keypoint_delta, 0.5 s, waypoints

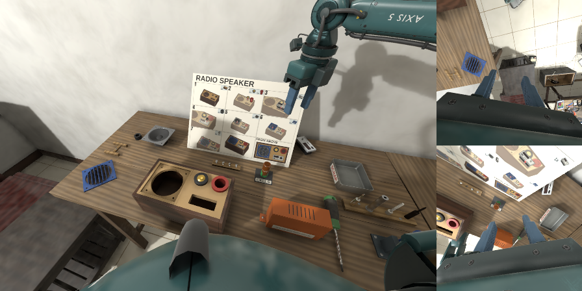R 219 251 406, 0 100 0, 89 0 45, 53. L -474 257 167, 0 100 0, -65 0 -76, 52. Base. Head -7 45. Camera 1320, 0 71 71, 100 0 0

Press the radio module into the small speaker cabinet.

R613454576498501506502500497 L500500500 B500500500
